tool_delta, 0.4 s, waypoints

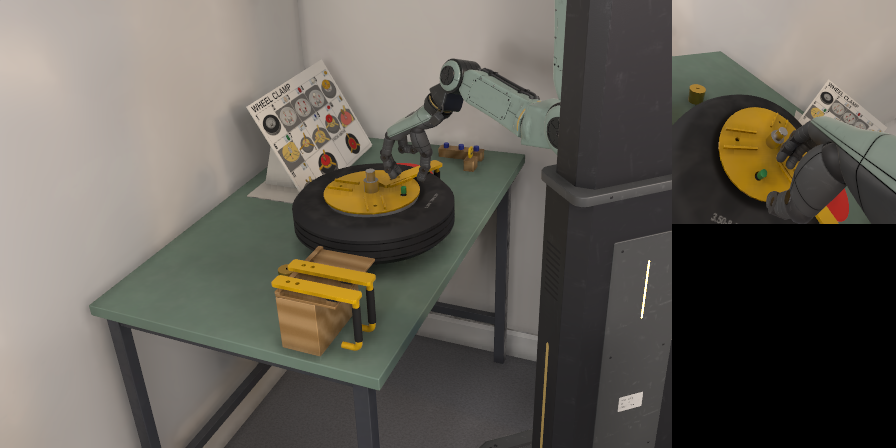R 105 729 1580, 1 100 1, -85 0 53, 46, tips 20 23 148, 31 88 150, 9 89 150, -13 49 80. Base. Camera 1647, -4 47 88, 100 8 0

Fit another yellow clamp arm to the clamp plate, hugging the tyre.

R630480500500501444501t500500500i500501500m500501500r500500499 B500500500
